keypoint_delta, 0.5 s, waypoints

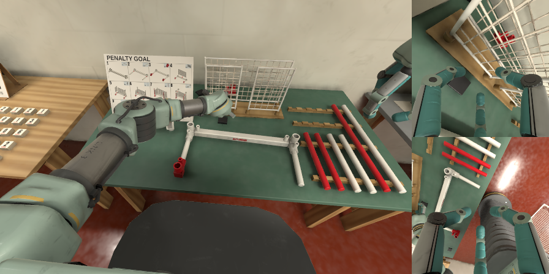R 360 226 271, 0 100 0, -19 0 -98, 40, tips 0 -28 147, 25 14 147, -24 14 147. L 88 530 644, 21 67 71, 19 -74 64, 63, tips 0 40 147, 34 -20 147, -34 -20 146. Base. Head 5 49. Camera 609, 0 76 65, 100 0 0

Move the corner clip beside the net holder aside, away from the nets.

R500500500501500504500500496t500500500i500500500m500500500 L512548497476498508486504499t500500500i500500500m500500500 B500500500
